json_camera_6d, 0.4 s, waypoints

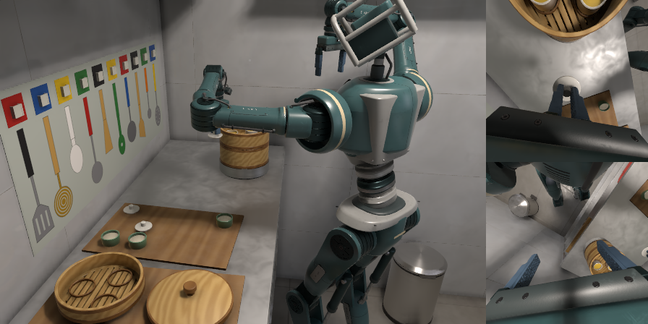R 313 -330 1363, -1 91 41, -80 24 -55, 110. L -103 -119 1408, 0 92 40, 69 29 -67, 15. Base. Camera 711, 1 -91 -41
{"right": {"position": [0.313, -0.330, 1.363], "rotation": [0.598, 0.334, -0.728, -0.801, 0.243, -0.547], "gripper": 0.110}, "left": {"position": [-0.103, -0.119, 1.408], "rotation": [0.728, -0.272, 0.629, 0.685, 0.294, -0.666], "gripper": 0.015}, "base": [0.000, 0.000, 0.000]}

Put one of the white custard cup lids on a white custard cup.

{"right": {"position": [0.314, -0.330, 1.363], "rotation": [0.598, 0.333, -0.729, -0.801, 0.242, -0.547], "gripper": 0.110}, "left": {"position": [-0.051, -0.187, 1.550], "rotation": [0.729, -0.273, 0.627, 0.684, 0.301, -0.665], "gripper": 0.009}, "base": [0.000, 0.000, 0.000]}
